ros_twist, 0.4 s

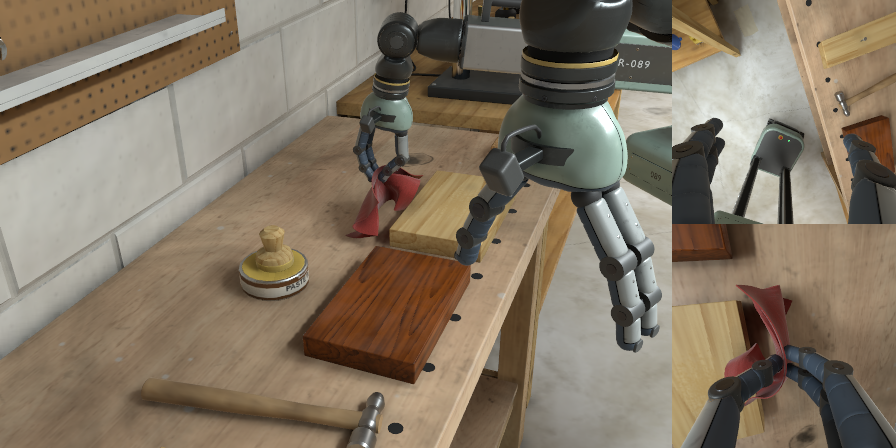R 534 -452 104, 11 -13 -99, 66 -73 17, 0, tips 0 -10 147, 12 6 147, -12 6 149. L 680 234 316, 0 0 -100, 37 -93 0, 126, tips 0 75 145, 12 -74 147, -12 -74 147. Camera 969 613 615, -28 -84 -47, -94 34 -5

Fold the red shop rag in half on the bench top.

right_twist: {linear: {x: 0.027, y: -0.046, z: 0.002}, angular: {x: -0.03, y: -0.04, z: -0.06}}
right_gripper: {position: 0.000}
right_thumb: {thumb_x: 0.000, thumb_y: 0.000, thumb_z: 0.000}
right_index: {index_x: 0.000, index_y: 0.000, index_z: 0.000}
right_middle: {middle_x: 0.000, middle_y: 0.000, middle_z: 0.000}
left_twist: {linear: {x: 0.000, y: 0.000, z: 0.000}, angular: {x: 0.00, y: 0.00, z: 0.00}}
left_gripper: {position: 0.126}
left_thumb: {thumb_x: 0.000, thumb_y: 0.000, thumb_z: 0.000}
left_index: {index_x: 0.000, index_y: 0.000, index_z: 0.000}
left_middle: {middle_x: 0.000, middle_y: 0.000, middle_z: 0.000}
